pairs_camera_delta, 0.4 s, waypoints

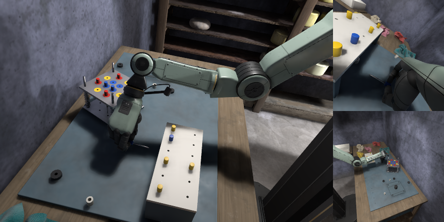R -127 108 736, -12 75 66, -36 58 -73, 0, tips 22 41 128, 25 68 130, 8 52 81, -13 49 72. Base. Camera 1493, 12 -75 -66

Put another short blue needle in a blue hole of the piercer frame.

position x=+1 y=-6 z=-5 rotation rx=-0.4 ry=+2.8 rz=+2.5 thumb thumb_x=+1 thumb_y=+2 thumb_z=-1 index index_x=+1 index_y=-3 index_z=-2 middle middle_x=+0 middle_y=+1 middle_z=-3 ring ring_x=+0 ring_y=+2 ring_z=-3 | base forward=+0 left=+0 turn_left=+0.0
